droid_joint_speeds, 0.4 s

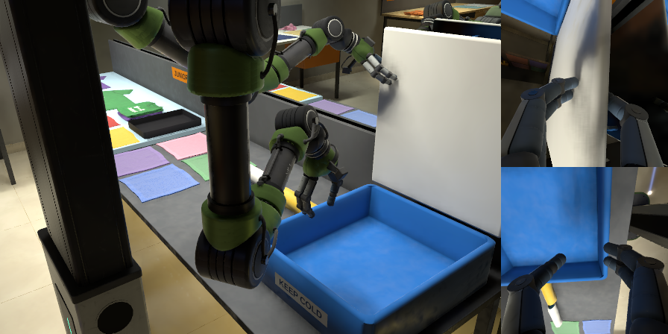R joints -31 -9 124 -20 -80 -152, 414 -66 1091, 0 -1 -100, -100 0 0, 56, tips 0 -37 145, 12 36 146, -12 36 147. L joints 0 45 68 20 -54 -135, 845 95 1301, 35 -72 -60, 89 45 -2, 23, tips 0 20 146, 12 -17 145, -12 -24 147. Torso joints 838. Base. Camera -255 -760 1644, 51 75 -42, 82 -58 -4

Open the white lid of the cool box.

[0.00, 0.00, 0.00, 0.00, 0.00, 0.00, 0.56, 0.000, 0.000, 0.000, 0.000, 0.000, 0.000, 0.000, 0.000, 0.000, 0.00, 0.13, -0.22, 0.02, 0.01, -0.02, 0.94, 0.000, 0.000, 0.000, 0.000, 0.000, 0.000, 0.000, 0.000, 0.000, 0.000, 0.000, 0.000, 0.000]
